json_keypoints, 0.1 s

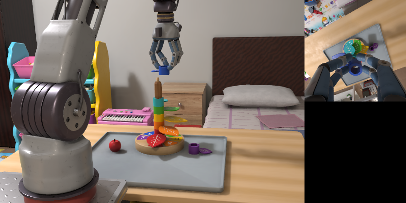R 865 -144 301, 2 0 -100, -41 -91 -1, 8, tips 18 -14 144, 18 11 142, -18 24 146, -18 -23 146. Base. Camera -424 -379 504, 94 21 -25, 21 -98 -3
{"arm": {"points": [863.0, -144.3, 420.7, 870.8, -131.6, 300.8, 859.4, -157.3, 300.6], "thumb": [18.4, -13.6, 143.5], "index": [18.4, 10.6, 142.4], "middle": [-18.4, 23.9, 146.4], "ring": [-18.4, -23.2, 146.1]}, "base": [0.0, 0.0, 0.000]}

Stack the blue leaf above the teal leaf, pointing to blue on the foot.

{"arm": {"points": [849.2, -126.4, 422.7, 855.4, -113.1, 302.8, 844.5, -138.9, 302.7], "thumb": [18.4, -13.7, 143.5], "index": [18.4, 10.3, 142.2], "middle": [-18.4, 10.6, 142.6], "ring": [-18.4, -10.7, 141.8]}}
